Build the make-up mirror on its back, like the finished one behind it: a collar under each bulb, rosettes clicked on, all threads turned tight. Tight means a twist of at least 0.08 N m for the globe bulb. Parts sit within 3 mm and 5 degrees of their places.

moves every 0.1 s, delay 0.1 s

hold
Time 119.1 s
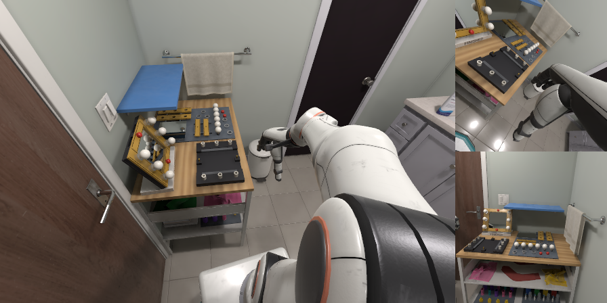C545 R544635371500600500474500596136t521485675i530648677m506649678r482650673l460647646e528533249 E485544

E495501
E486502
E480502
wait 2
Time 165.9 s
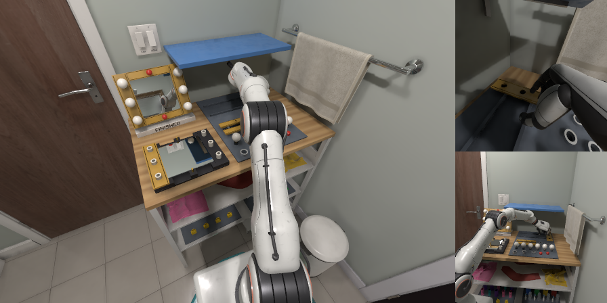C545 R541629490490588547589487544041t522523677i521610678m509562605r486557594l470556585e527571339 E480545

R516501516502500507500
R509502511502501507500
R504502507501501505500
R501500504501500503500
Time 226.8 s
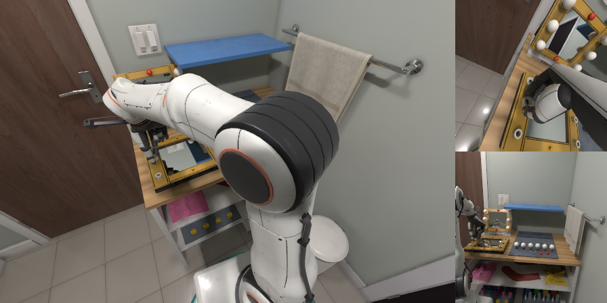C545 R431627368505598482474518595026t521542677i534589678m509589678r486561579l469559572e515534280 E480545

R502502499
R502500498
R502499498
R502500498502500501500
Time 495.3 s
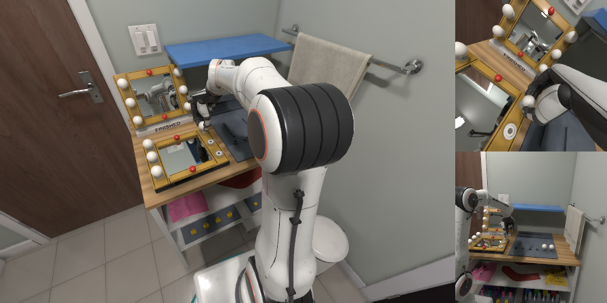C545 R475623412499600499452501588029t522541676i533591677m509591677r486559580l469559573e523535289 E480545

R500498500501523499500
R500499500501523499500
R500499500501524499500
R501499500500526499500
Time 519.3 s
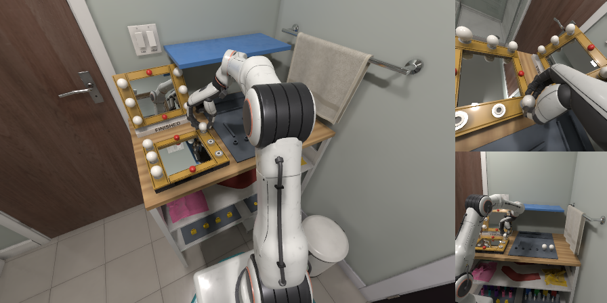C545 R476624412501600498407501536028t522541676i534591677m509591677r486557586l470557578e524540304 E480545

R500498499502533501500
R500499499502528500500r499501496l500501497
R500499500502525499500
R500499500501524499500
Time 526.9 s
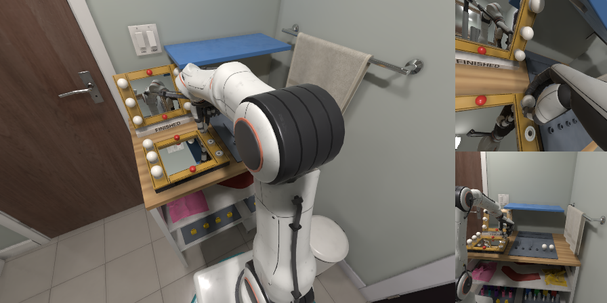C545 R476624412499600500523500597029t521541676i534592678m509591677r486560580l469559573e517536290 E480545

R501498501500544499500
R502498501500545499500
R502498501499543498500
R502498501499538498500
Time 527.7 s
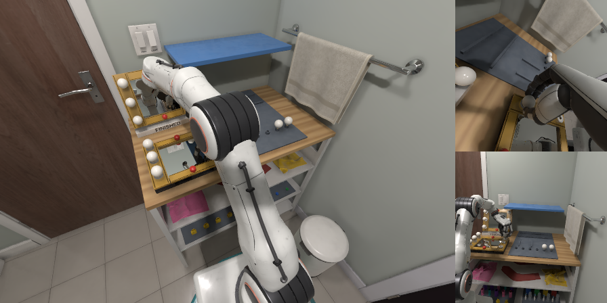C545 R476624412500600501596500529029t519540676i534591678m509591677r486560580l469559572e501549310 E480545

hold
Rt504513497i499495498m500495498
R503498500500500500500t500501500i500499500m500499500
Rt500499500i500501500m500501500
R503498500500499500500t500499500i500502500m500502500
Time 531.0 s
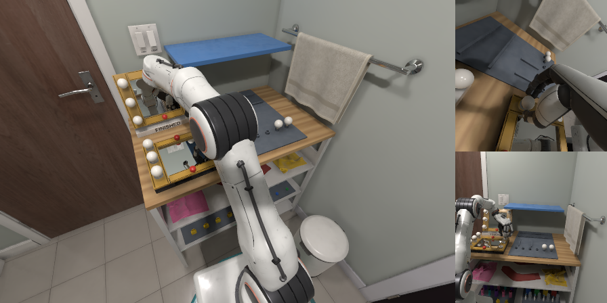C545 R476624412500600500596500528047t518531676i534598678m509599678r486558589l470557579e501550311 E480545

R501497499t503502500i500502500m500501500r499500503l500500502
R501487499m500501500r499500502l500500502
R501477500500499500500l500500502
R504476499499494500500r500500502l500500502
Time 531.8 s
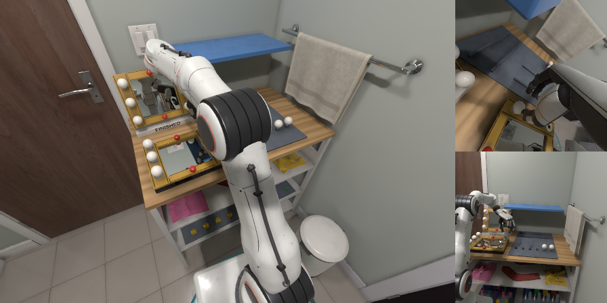C545 R481612412499600495587504550047t521532676i534600678m509601678r486557594l470556584e507544305 E480545

R526488504497481502500
R531490507497482503500l500500501
R534492509497482503500
R536494511497482502500
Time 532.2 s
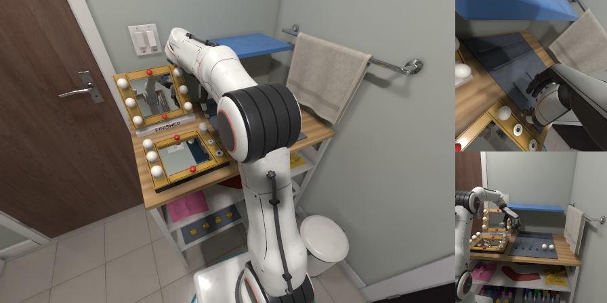C545 R493608415497599488569510572047t521532676i534600678m509601678r486557594l469556585e516540300 E480545

R538495511498481502500
R539496511499481503500
R540497510499482503500
R540499510499482503500
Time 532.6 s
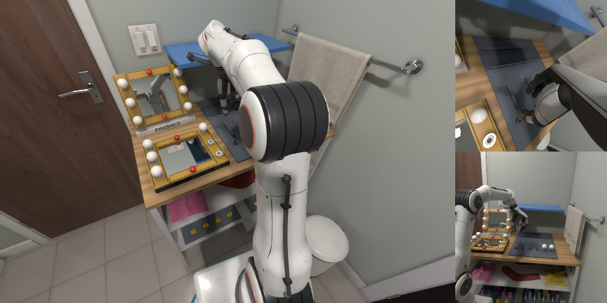C545 R510606420498599483544516588047t521532676i534600678m509601678r486557594l469556585e523538298 E480545

R540500509500482502500
R541501508501482502500
R540502507501482503500
R538504506502483502500
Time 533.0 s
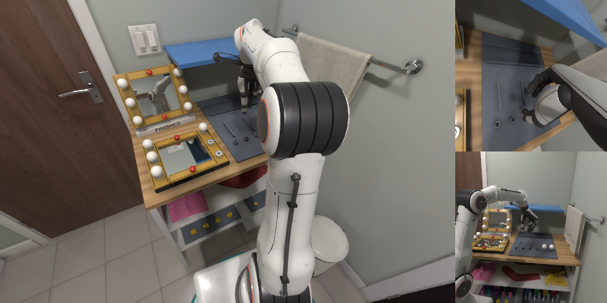C545 R525607424500598482520517596047t521532676i534600678m509601678r486557594l469556585e527538298 E480545

R536505505503484502500
R535505504503484502500
R534505503503485502500
R533506502504485502500
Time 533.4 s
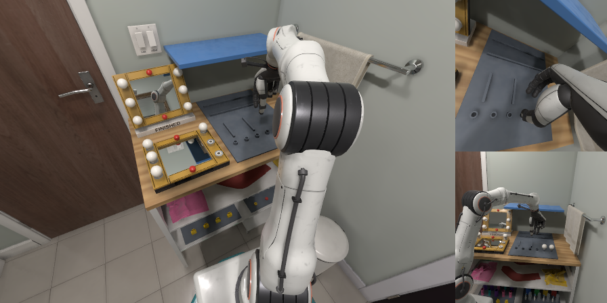C545 R542609426502599486492514599047t521532676i534600678m509601678r486557594l469556585e535539301 E480545

R532508501504485502500
R531509501504485502500
R529509500505485501500
R526511499505486501500
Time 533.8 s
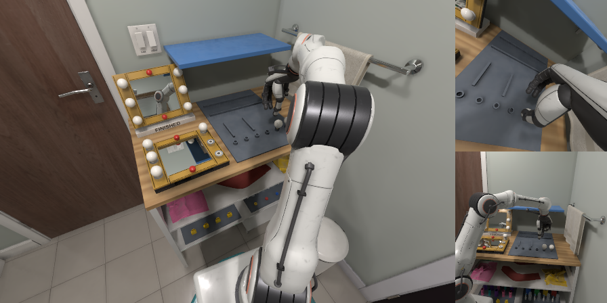C545 R556614428502600493468508595047t521532676i534600678m509601678r486557594l469556585e541541304 E480545

R522511499505487502500
R516510499504489502500
R509508499503492501500
R505506499502495500500
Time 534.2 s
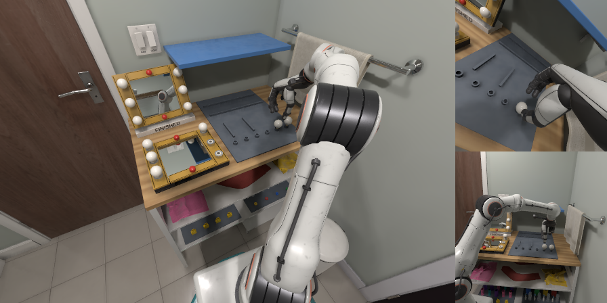C545 R563618428500600499454501589047t521532676i534600678m509601678r486557594l469556585e545543306 E480545

R503504498501497500500
hold
R500500499500499500500
hold
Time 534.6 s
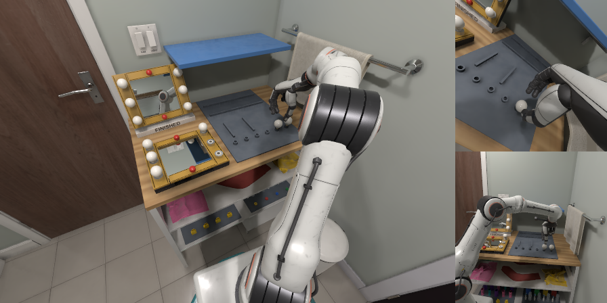C545 R564620428500600500450500586047t521532676i534600678m509601678r486557594l469556585e546544307 E480545

hold
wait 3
R499498498
R498498498
hold
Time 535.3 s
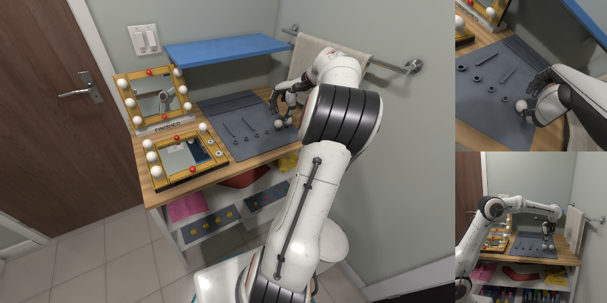C545 R564620428500600500450500586047t521532676i534600678m509601678r486557594l469556585e546544307 E480545

hold
R500499499
R500501499
R500510499
R500520498
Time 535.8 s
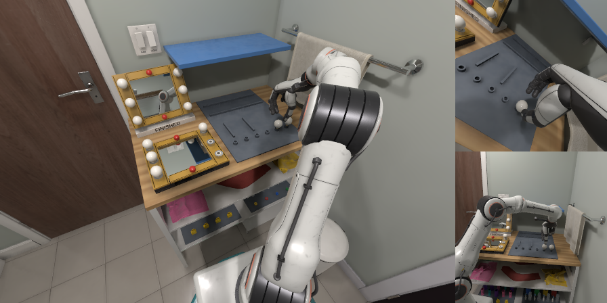C545 R564621428500600500450500586047t521532676i534600678m509601678r486557594l469556585e546544307 E480545

R499521498
R499515498
R500511499
R500509499
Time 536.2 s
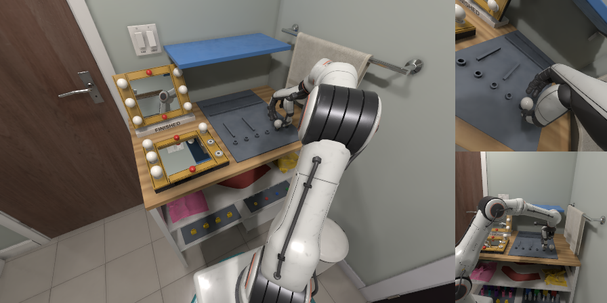C545 R564629428500600500450500586047t521532676i534600678m509601678r486557594l469556585e547544308 E480545

R500505499
hold
hold
Rt500502500i500497500m500498500
Rt500508500i500492500m500492500
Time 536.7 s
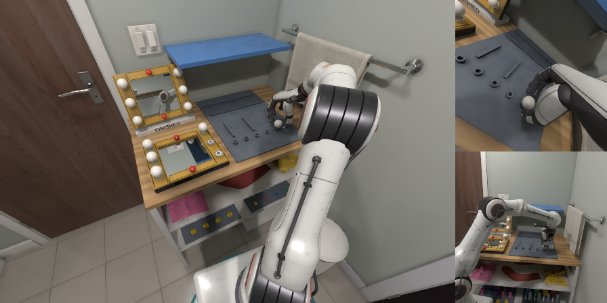C545 R564631428500600500450500586047t521532676i534600678m509601678r486557594l469556585e547544308 E480545

Rt500511500i500488500m500488500
Rt500506500i500498500m500494500
Rt500503499i499499499m500500499r500500499l501500499
Rt501509497i499498498m500498498r500500496l501500496
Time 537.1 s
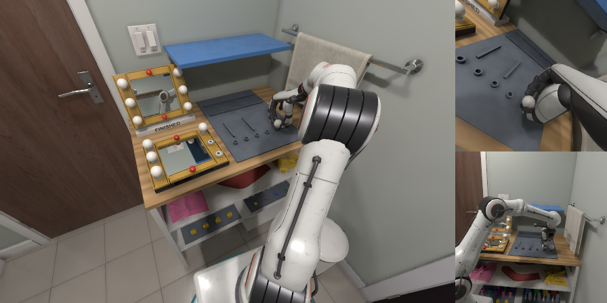C545 R564631428500600500450500586032t521540677i534593678m509593678r486557594l470556585e547544308 E480545

Rt501511497i499495499m500496498
Rt501509498r500500496l501501496
R499498499t500509498i499494499m499494498r500500496l501501496
R499492499t500510498r500500496
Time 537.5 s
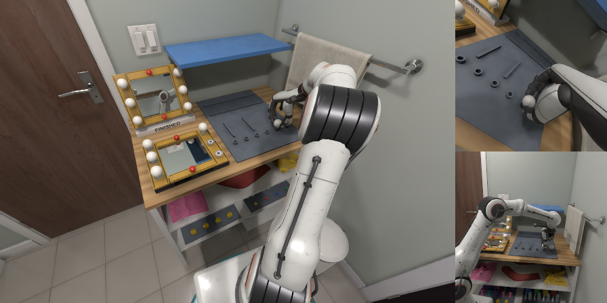C545 R564631428500600500450500586030t522541676i533592678m509593677r486557589l470557579e547544308 E480545

R500486499i499494499r500501496l500501497
R499484498500499500500t501512497m500494498r500501496l500501497
R497487498500496500500i499493498r500501496l500501497
R493489497500494500500t501513497m500493498r500501496l500501497
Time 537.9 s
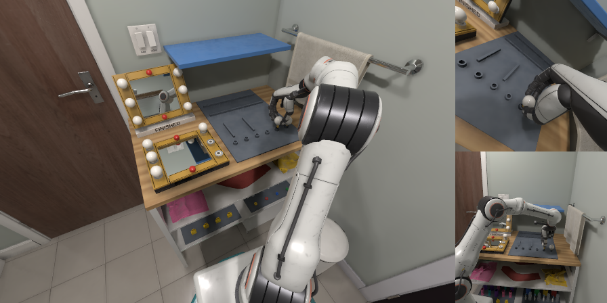C545 R563625427500600500447500585029t521541676i533592678m509593677r486557584l470558575e546544308 E480545

R489491495500492500500l500501497
R482490493500488500500r499502498l500501498
R475490491500484500500
R469491490499482500500
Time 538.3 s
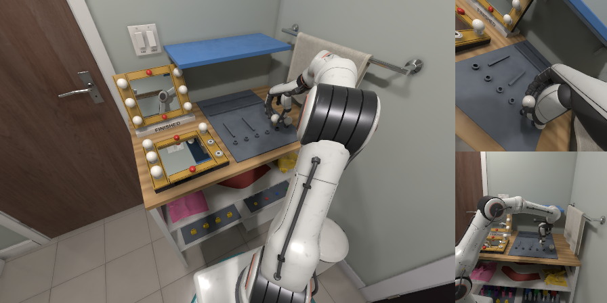C545 R557622425501600500436500577029t521541676i533591678m509592677r486559581l469559573e546544307 E480545

R465492488499481500500m500494498r500502499
R463493487499481500500
R462492486499481500500
R462493486498481501500
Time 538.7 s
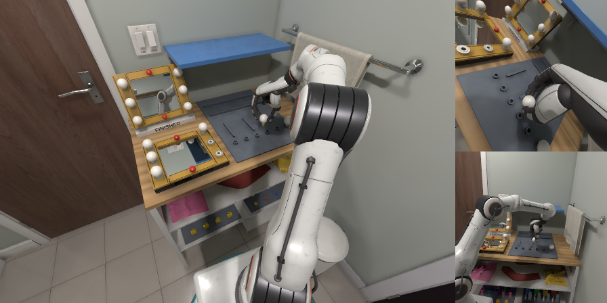C545 R540618420502600500415502552029t521541676i533591678m509592677r486561580l469559572e541543308 E480545

R462494486498481501500
R462495486499481501500
R462494485499481501500
R461494485499480501500
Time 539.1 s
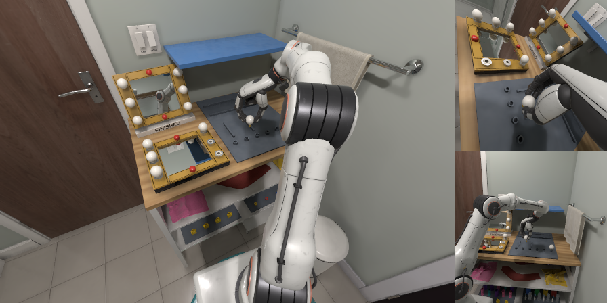C545 R523616414502600500403502525029t521541676i533591678m509592677r486561580l469559572e537543309 E480545

R462494485499481501500
R462495485498481501500
R462495484498481501500
R463496484499481501500
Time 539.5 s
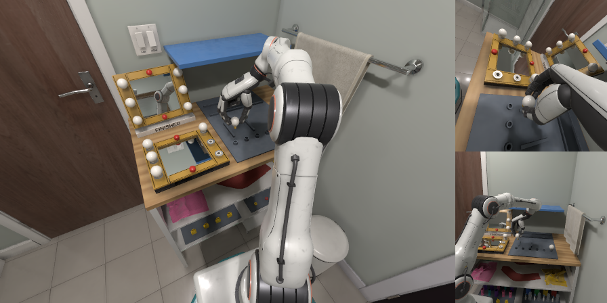C545 R509614408502600500400502500029t521541676i533591678m509592677r486561580l469559572e534544311 E480545

R463496483499481501500
R464497484499481501500
R465498485499481501500
R469500486499482501500
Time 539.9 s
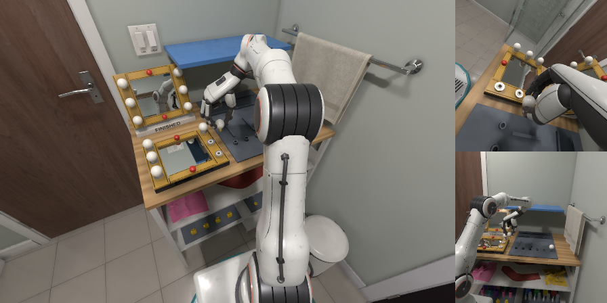C545 R493613402501600500404501471029t521541676i533591678m509592677r486561580l469559572e528545313 E480545

R474502488500484501500
R482504491500487501500
R489504494499490501500
R495504497499494501500
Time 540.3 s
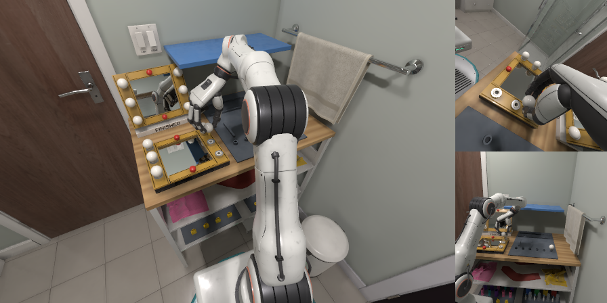C545 R483614397500600501413501450029t521541676i533591678m509592677r486561580l469559572e523547316 E480545

R497504498499497501500t500513497
R499501498500498500500
R500500499500499500500
hold
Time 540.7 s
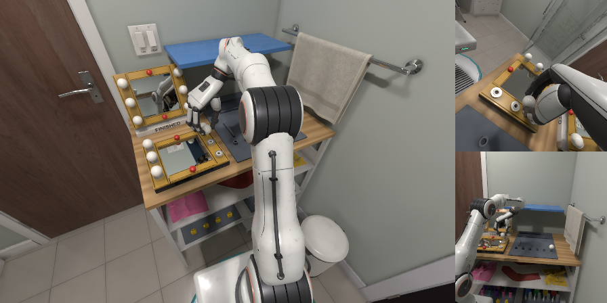C545 R481616397500600500416500445029t521541676i533591677m509592677r486561580l469559572e522548317 E480545

hold
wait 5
R501500499
hold
R501499499
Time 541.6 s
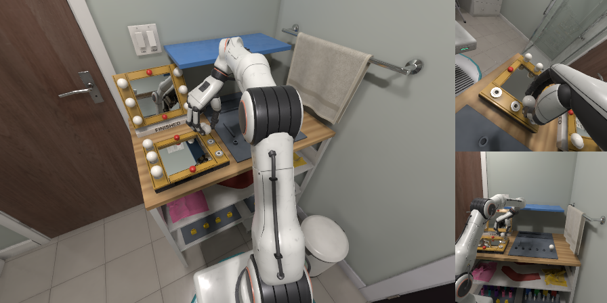C545 R481616397500600500416500446029t521541676i533591677m509592677r486561580l469559572e522549317 E480545

hold
hold
R504501497499500500500
R508503494498500500500
R508504494498500501500
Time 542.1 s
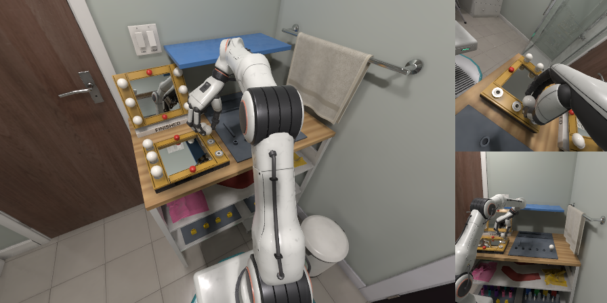C545 R483616396500600499416499446029t521541676i533591677m509592677r486561580l469559572e522548317 E480545

R507504496498500501500
R505505497498500500500
R503506498498500500500
R501505499
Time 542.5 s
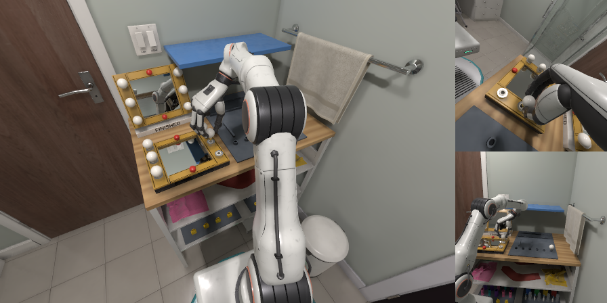C545 R485619394499600496416497446029t521541676i533591677m509592677r486561580l469559572e523549318 E480545

R500503499
R500502499
R500502499
R501503499
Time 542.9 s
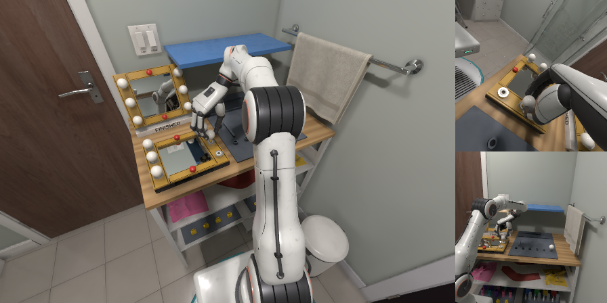C545 R485621394499600495416496446029t521541676i533591677m509592677r486561580l469559572e523549318 E480545

R501503499
R500503499
R500503499
hold
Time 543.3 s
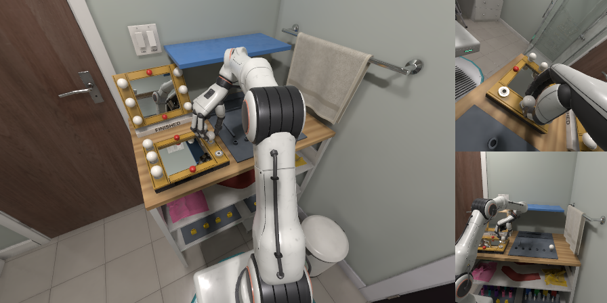C545 R485622394499600495416496446029t521541676i533591677m509592677r486561580l469559572e523549318 E480545

hold
hold
R501501499500508500500
R501501499500515500500
R501501499500518500500
